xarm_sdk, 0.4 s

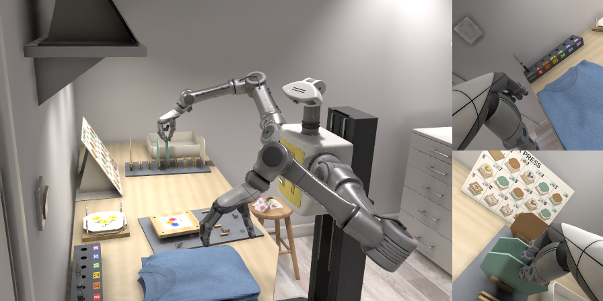R 480 -703 158, 0 0 -100, 100 -5 0, 1, tips 17 41 135, 26 58 136, 7 58 136, -11 43 71. L 490 463 230, 0 0 -100, -100 0 0, 104, tips 9 10 133, 25 -112 135, 7 -113 135, -11 -113 131. Base. Camera 777 1434 772, -26 -92 -30, -96 26 2
right.set_servo_cartesian([479.6, -703.5, 158.1, -179.8, 0.1, 87.3])
right.set_gripper_position(7)
right.move_thumb(16.9, 41.3, 134.9)
right.move_index(26.2, 58.1, 136.1)
right.move_middle(6.9, 58.5, 135.7)
right.move_ring(-11.1, 43.1, 71.5)
left.set_servo_cartesian([489.6, 462.8, 229.9, 179.9, 0.0, -90.0])
left.set_gripper_position(850)
left.move_thumb(8.8, 9.9, 133.1)
left.move_index(24.9, -112.5, 134.8)
left.move_middle(6.5, -112.6, 135.3)
left.move_ring(-11.4, -113.3, 131.3)
base.move(0.0, 0.0, 0.0)

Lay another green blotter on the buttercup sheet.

right.set_servo_cartesian([483.5, -655.7, 229.6, -174.1, -4.6, 78.9])
right.set_gripper_position(0)
right.move_thumb(18.0, 54.6, 129.9)
right.move_index(23.9, 52.6, 132.9)
right.move_middle(6.0, 53.6, 132.4)
right.move_ring(-11.1, 43.6, 69.0)
left.set_servo_cartesian([489.3, 463.3, 229.9, 179.9, -0.1, -90.0])
